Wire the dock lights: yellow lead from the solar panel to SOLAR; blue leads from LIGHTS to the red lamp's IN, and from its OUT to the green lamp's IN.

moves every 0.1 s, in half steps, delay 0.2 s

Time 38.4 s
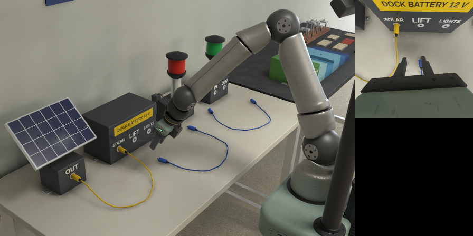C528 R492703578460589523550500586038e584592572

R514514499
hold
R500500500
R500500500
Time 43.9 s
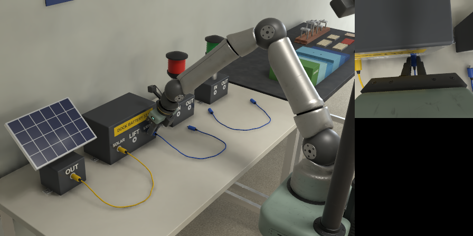C528 R484710612463589528561500579013e578604588

R500500500500500500519
hold
hold
hold
R501498499
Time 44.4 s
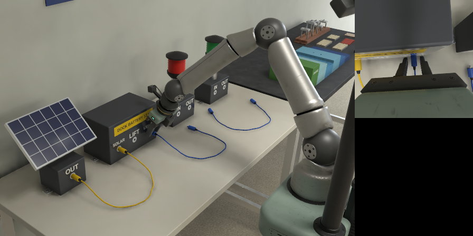C528 R484710612464589528561500579032e578604588

R507490495
R512480492500498500506
R526464491499496499500
R542450495499494499500
R562460517
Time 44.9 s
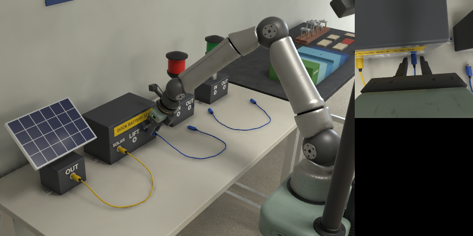C528 R485708611463589528561500579035e579602587

R575484545500496500500
R583498560e566488513
R585500561e568492517
R583506560500498500500e563496516
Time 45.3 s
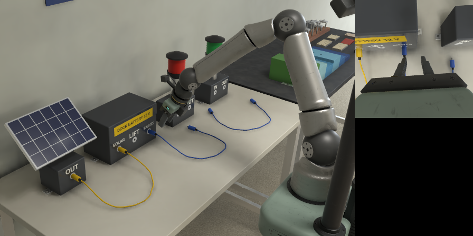C528 R498700616463589527558500581038e592596585

R583512560e559502518
R576524556501498499500
R564538549
R543536533499498499500
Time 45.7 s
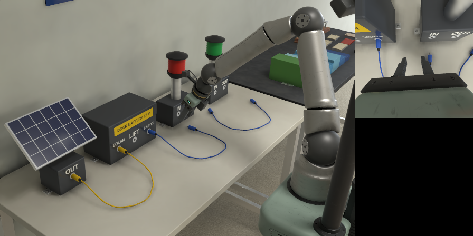C528 R517702629462589526557500582038e607595589

R528526520
R513512509
hold
hold
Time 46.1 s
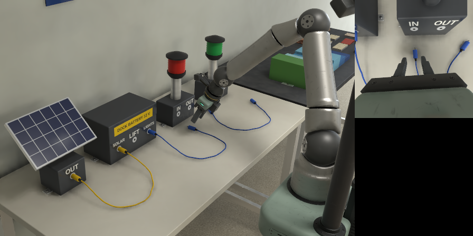C528 R527708637462589525556500583038e612597593

hold
R495512503
R489526506500500500495
R482538511
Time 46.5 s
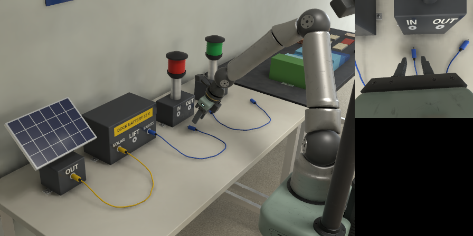C528 R528709637463589525556500583038e612597593

R481544513500498500495
R482540511
R486528509
R495514503
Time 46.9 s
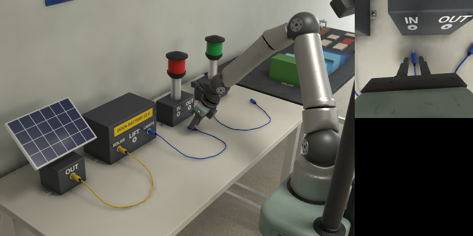C528 R524718640462589525555500583028e606601598

R499504501
hold
R500500500501500501472
hold
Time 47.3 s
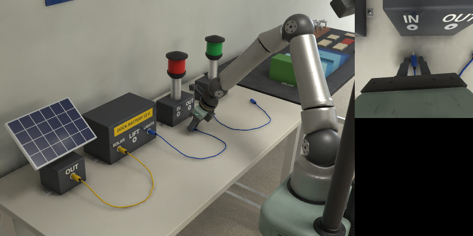C528 R523721640462589525555500583028e602603599

hold
hold
R500498500
R500486500500502500500
R497474503500504500500
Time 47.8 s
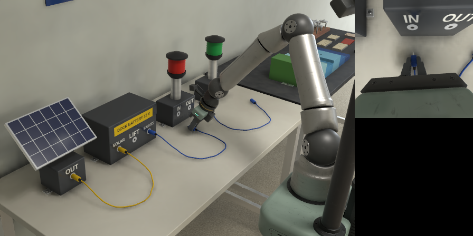C528 R523721640462589525555500583014e602603599

R488458508499506499500e521496500
R478450515499508499500e518498500
R477464517500508500500e503502503
R477484514501506501500
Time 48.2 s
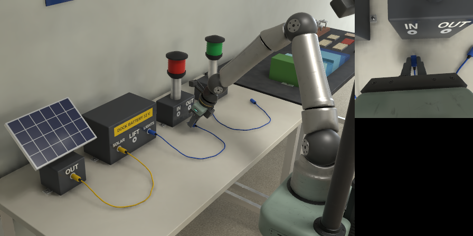C528 R521715641463589526557500582014e604602598

R485496508
R496498502
hold
hold
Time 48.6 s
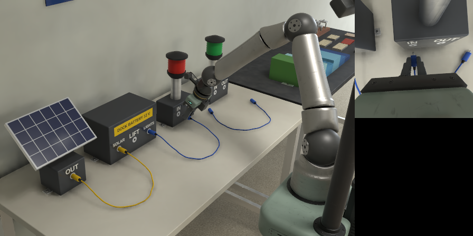C528 R517710644464589528561500579014e604602599

R492502506
R485502511501500501500
R484502512
R487500512501500501500
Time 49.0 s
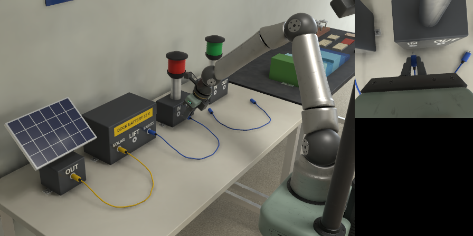C528 R516710645464589528561500579014e603603599

R485500514
R485500511500500503500
R484498512
R480500517503500503500
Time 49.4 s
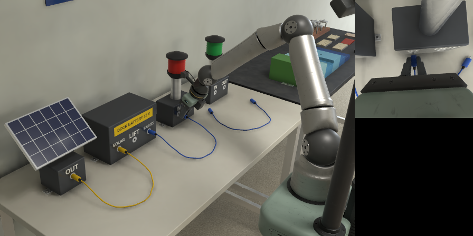C528 R513710647463589529561500579014e601605601

R477500517
R478498515
R477500517503498505500
hold
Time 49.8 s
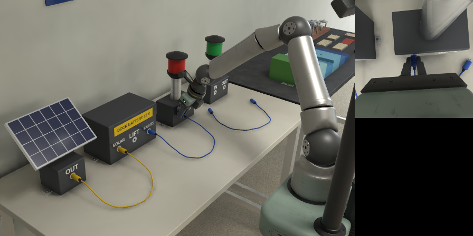C528 R512710648464589529561499579014e600606602

hold
R484500512503498505500
R491500508502500504500
R497500503501500501500
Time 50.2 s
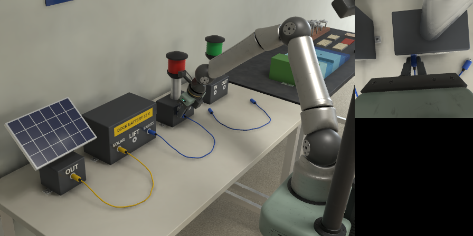C528 R512710648464589528561500579014e600607603

R501500499
R503500497
hold
R503500497499500499500
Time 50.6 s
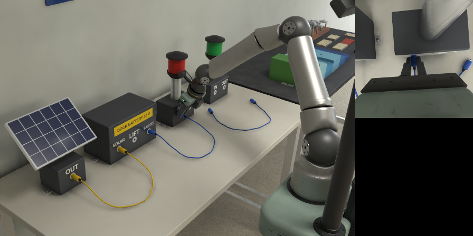C528 R512710648464589528561500579014e601606602

hold
hold
R500500500500500500500
hold
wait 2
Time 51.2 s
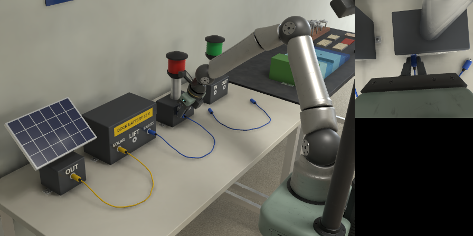C528 R512710648464589528561500579014e600606602

R500500500500500500518
hold
hold
hold
hold
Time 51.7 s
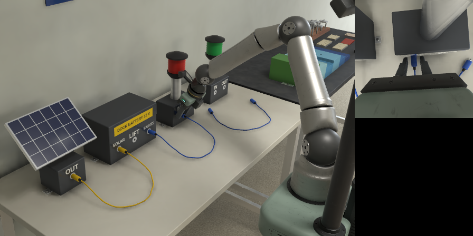C528 R512710648464589528561500579032e600606602

R505492497500502500500
R512482492500506500505
R522466490499514499500
R531454492499524499500
R543460512500530500500
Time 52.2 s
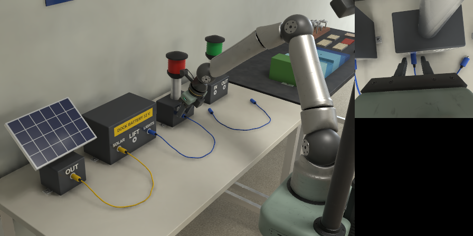C528 R514707647465589529564500577037e601604600

R556478536500532500500
R563492556500532500500
R565498563500532500500e511500502
R566508564500534500500e510504509
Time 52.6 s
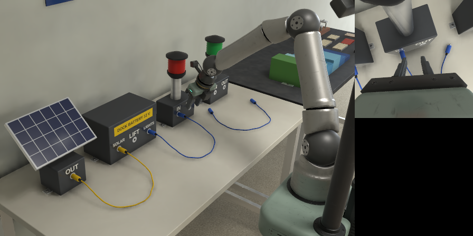C528 R524701652473589536580500560037e604597592

R568518565500534500500
R559526557500530500500
R551534548500524500500
R537532533501518499500
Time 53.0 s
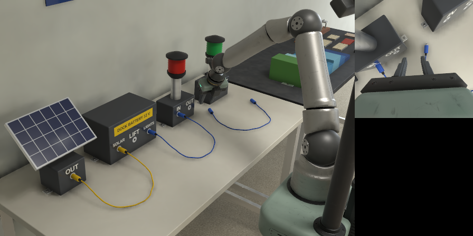C528 R539703666482589542592500538037e605598593

R522522520501512499500
R509512508
R504504504
hold
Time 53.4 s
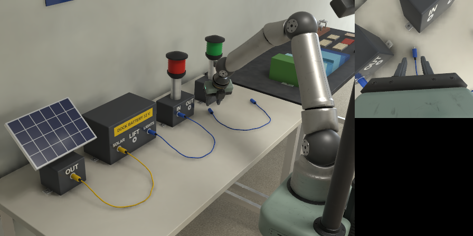C528 R546709673488589544596500527037e603601596

hold
R498512506
R497524513500500500496
R494538519
R494546522500498500495
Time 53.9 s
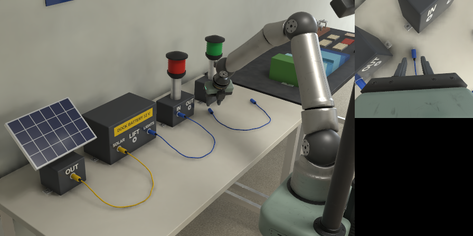C528 R546710673488589544596500527037e603601597

R494540522e490528529
R497528516e496522520
R498514506e496510510
hold
